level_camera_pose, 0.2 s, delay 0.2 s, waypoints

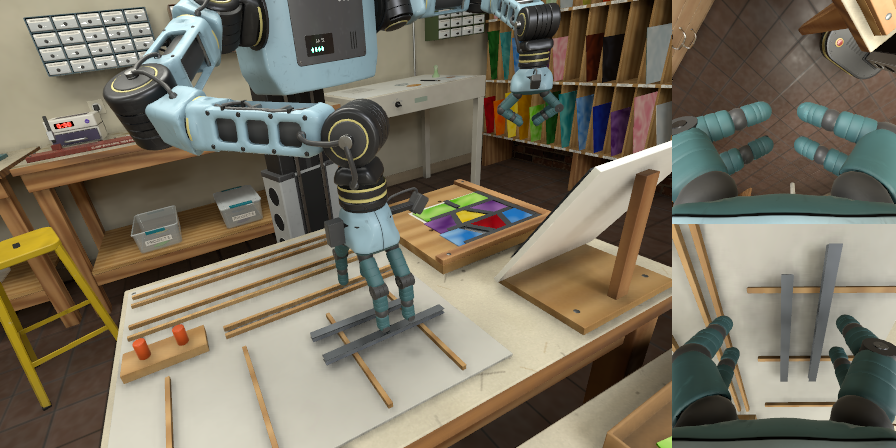R 11 311 417, 0 100 0, 41 0 -91, 99, tips 19 -57 131, 19 58 132, -19 58 132, -19 -58 132. L 427 231 883, 0 100 0, -94 0 35, 20, tips 19 18 109, 19 -18 109, -19 -18 109, -19 18 109. Base. Camera 1211, -6 43 90, 99 13 0
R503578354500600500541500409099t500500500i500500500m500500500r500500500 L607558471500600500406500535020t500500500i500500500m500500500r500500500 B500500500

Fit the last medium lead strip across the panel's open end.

R503578354500600499541499409067t500518492i500484496m500484495r500516495 L607558471500600500406500534020
